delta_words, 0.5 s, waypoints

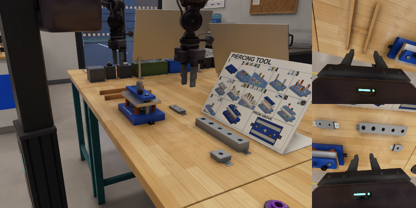R 115 211 844, 0 100 0, 58 0 -82, 34. L -200 213 1284, 0 100 0, 59 0 -81, 60. Base. Camera 403, 0 33 94, 100 1 0

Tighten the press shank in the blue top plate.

done
